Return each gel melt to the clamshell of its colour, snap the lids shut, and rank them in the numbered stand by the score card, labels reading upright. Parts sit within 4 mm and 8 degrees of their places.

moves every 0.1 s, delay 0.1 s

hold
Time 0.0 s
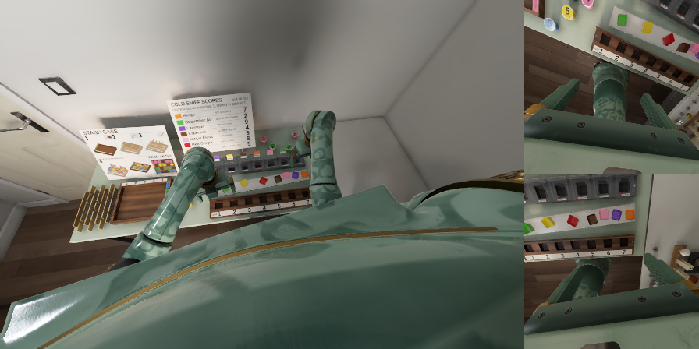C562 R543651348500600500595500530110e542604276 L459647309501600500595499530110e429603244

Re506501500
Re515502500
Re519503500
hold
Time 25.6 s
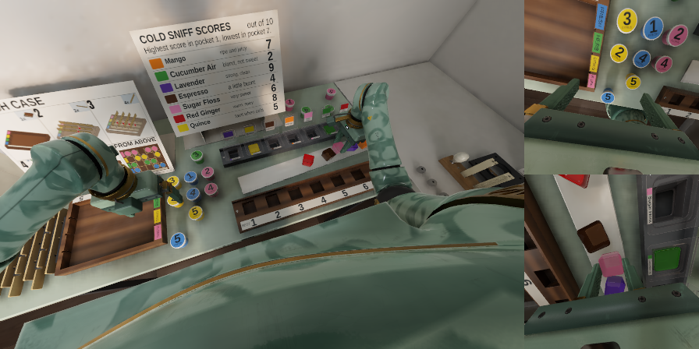C562 R572632353500600500467500594037e581597285 L431606285501600500595499530110e379571238

R500489500
R497480502
R490472506500501500500
R478474514
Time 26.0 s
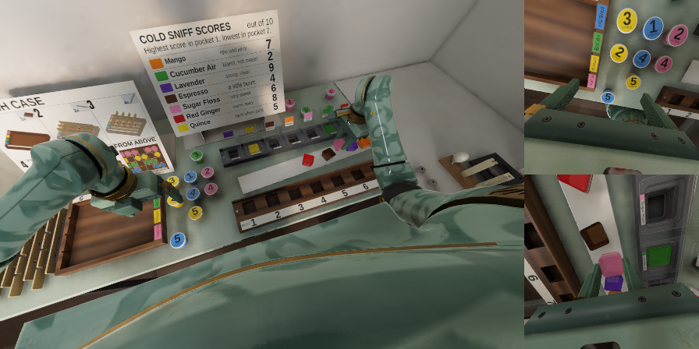C562 R571626354500600500467500594037e584595286 L431606285501600500595499530110e379571238

R464486523
R457497527
R459500526500501500500
R467499520
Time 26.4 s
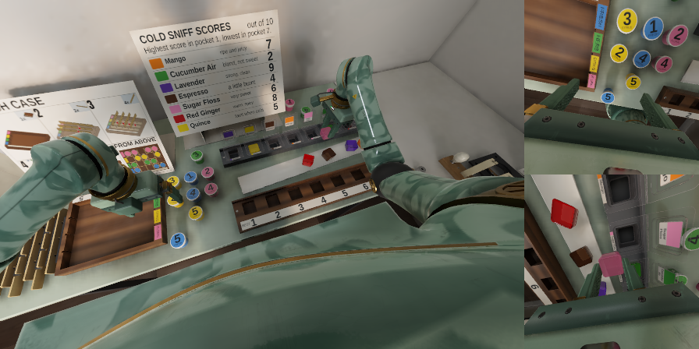C562 R556621363500600499468501595037e578591298 L431607285501600500595499530110e379571238

R479499513
R488499507
R495499503
R497500501
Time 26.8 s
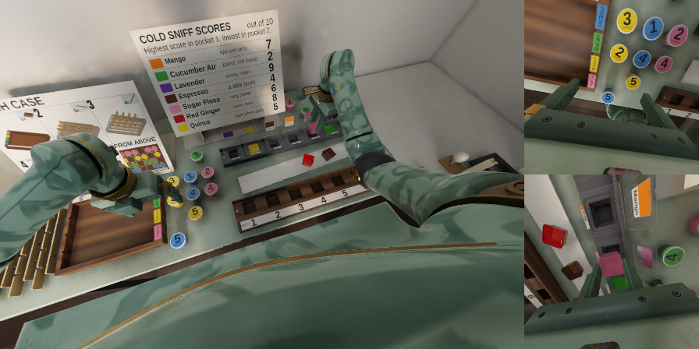C562 R548621369500600499468501595037e567589304 L431606285501600500595499530110e379571238

hold
hold
hold
R500507500501499500500
R500514500501498500500e494506495
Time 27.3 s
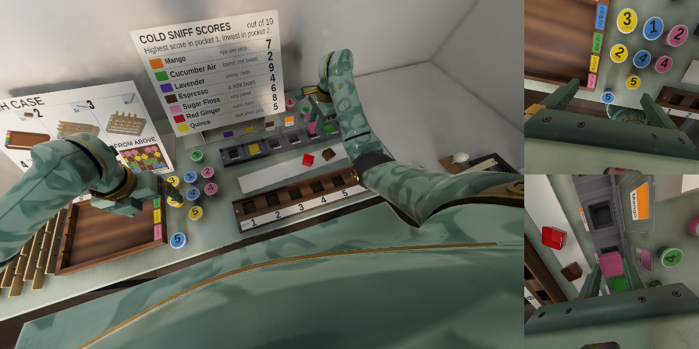C562 R547621369500600499468501595037e567589304 L431606285501600500595499530110e379571238

R500517499500498500500
R501515500
R500509500
R500503499500500500510
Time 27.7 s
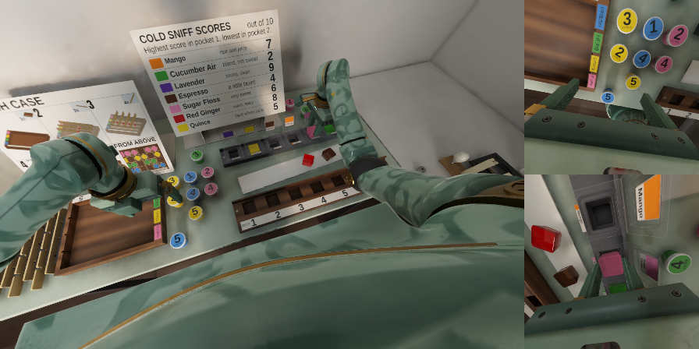C562 R547628369500600500466500594037e564591301 L431606285501600500595499530110e379571238

R500500499500500500507
hold
hold
hold
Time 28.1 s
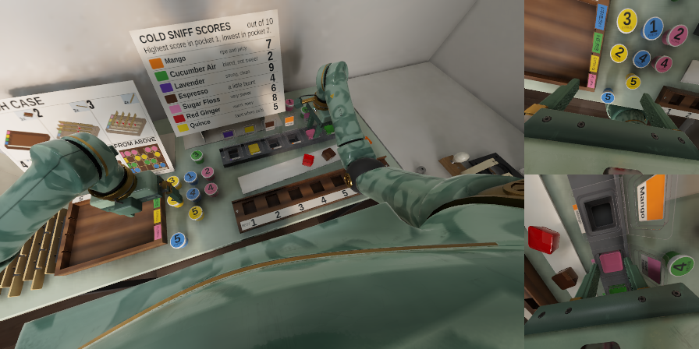C562 R547628369500600499466500594044e563591301 L431606285501600500595499530110e379571238

hold
R501493498
R504487494500499500510
R512489480500495500500
R520495465500491500500
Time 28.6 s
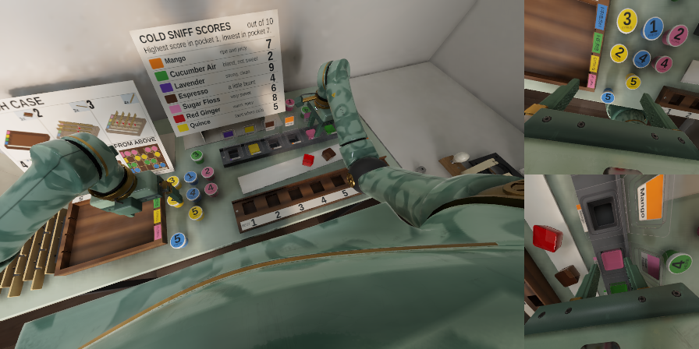C562 R549625367500600500465500594044e569592299 L431606285501600500595499530110e379571238

R524498458500489500500
R524500458500489500500
R519502466499492500500
R513503477499495500500
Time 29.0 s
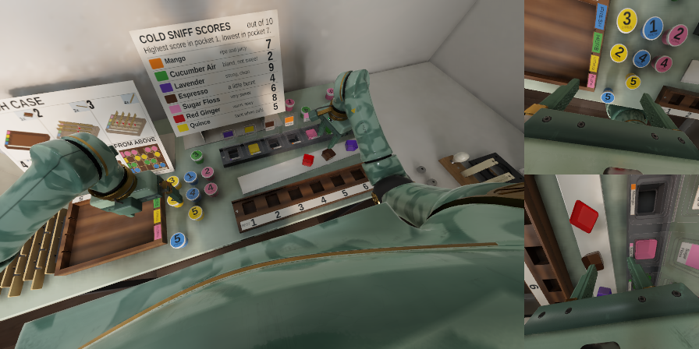C562 R558625350500600501451499587054e584596286 L431606285501600500595499530110e379571238

R507503488
R503502494
R501501498
R501501499
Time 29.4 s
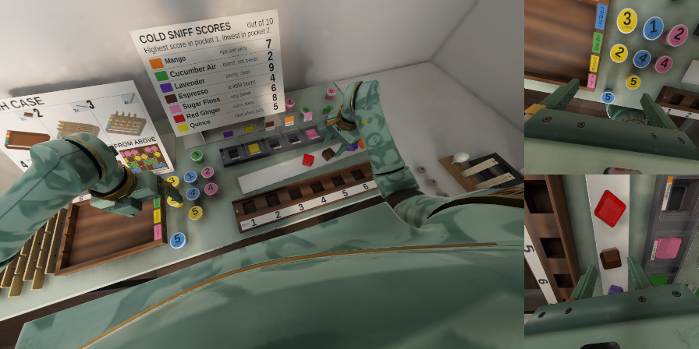C562 R561626345500600500449500586054e586596283 L431606285501600500595499530110e379571238

hold
hold
hold
R500505500e499501499
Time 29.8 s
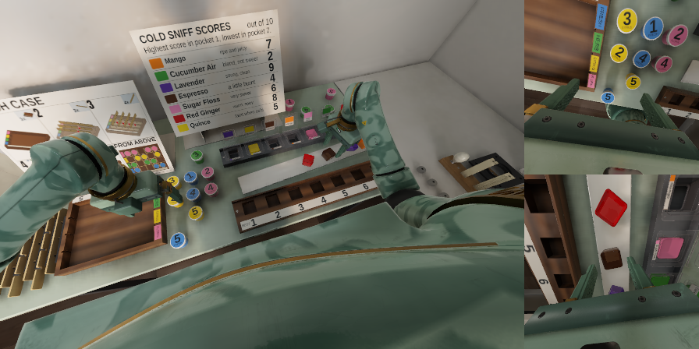C562 R561626345500600500449500586054e586596282 L431606285501600500595499530110e379571238

R500511500
R500514500
R500513499
R500508499500500500500
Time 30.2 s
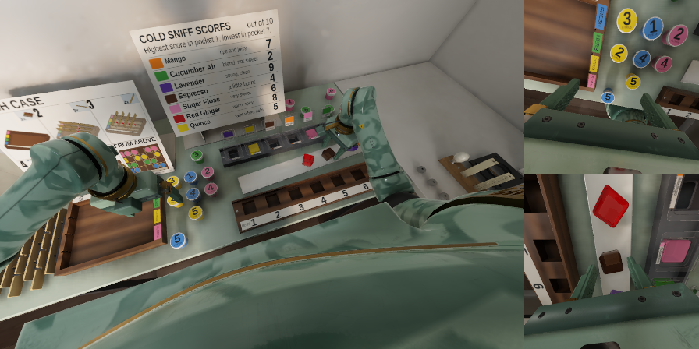C562 R561631345500600500449500586054e582599280 L431606285501600500595499530110e379571238

hold
R501500501
R500500500500500500479
hold
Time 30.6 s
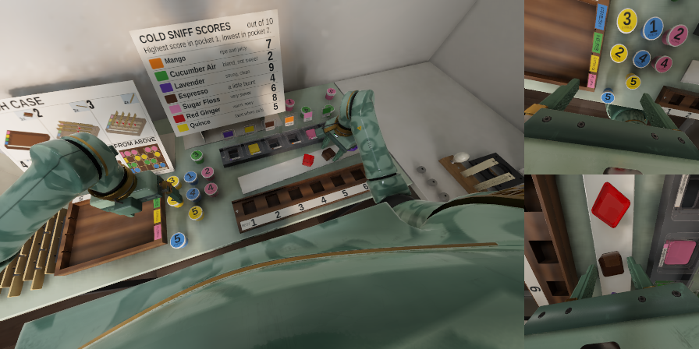C562 R561632345500600500449500586054e582599280 L431606285501600500595499530110e379571238

hold
hold
R500498500
R500492500
R499485500
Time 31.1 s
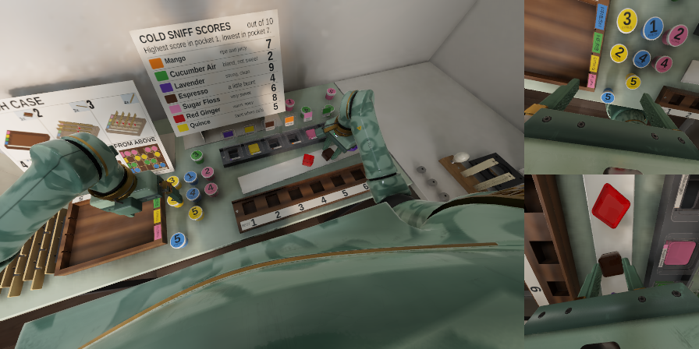C562 R561632345500600500449500586037e582599280 L431606285501600500595499530110e379571238

R491476502500501500500
R479471505500502500500
R464480508500504500500
R452492510500506501500
